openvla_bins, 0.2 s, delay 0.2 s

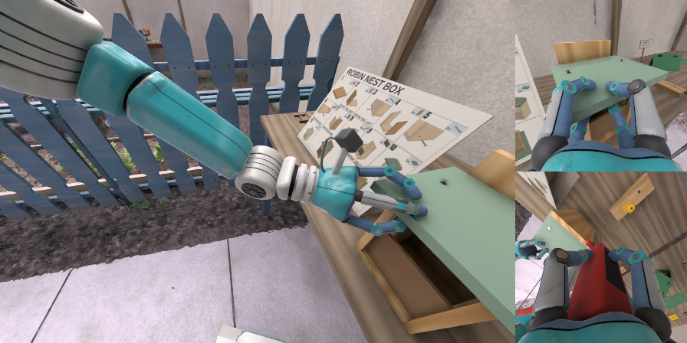R 442 -84 35, 0 73 68, 24 66 -71, 34, tips 0 -24 122, 22 0 122, 0 23 122, -25 0 122. L 207 51 237, 95 23 -23, -21 -7 -97, 17, tips 0 18 121, 19 0 122, 0 -13 123, -13 0 122. Base. Head 12 42. Camera 1243, 0 -74 -67

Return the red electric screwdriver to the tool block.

127 127 129 128 128 128 39 128 128 128 128 128 128 128 128 128 128 128 128 128 129 127 127 128 128 4 128 128 128 128 128 128 128 128 128 128 128 128 130 128 128 128 128
